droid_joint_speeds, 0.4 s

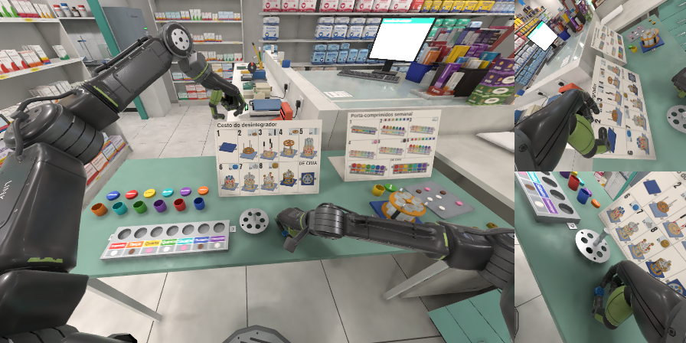R joints 74 36 -98 115 43 -53 48, 424 -22 3, 0 0 -100, 70 71 0, 7, tips 18 31 106, 18 62 108, 7 44 65, -10 41 58, -21 41 52. L joints 105 37 -79 63 106 -78 -22, 604 201 321, 0 -1 -100, -64 77 0, 16, tips 17 -25 107, 17 -69 108, 7 -44 74, -10 -41 66, -21 -39 60. Torso joints 453. Base. Camera 107 17 550, 74 14 -66, 19 -98 0

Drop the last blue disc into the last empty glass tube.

[0.32, 0.42, -0.06, 0.06, 0.56, 0.25, -0.54, 1.00, 0.000, 0.000, 0.000, 0.000, 0.000, 0.000, 0.000, 0.003, -0.001, 0.000, 0.004, -0.002, 0.000, 0.000, 0.000, 0.00, 0.00, 0.00, 0.00, 0.00, 0.00, 0.00, 0.83, 0.000, 0.000, 0.000, 0.000, 0.000, 0.000, 0.000, 0.000, 0.000, 0.000, 0.000, 0.000, 0.000, 0.000, 0.000, 0.000, 0.000, 0.000, 0.000]
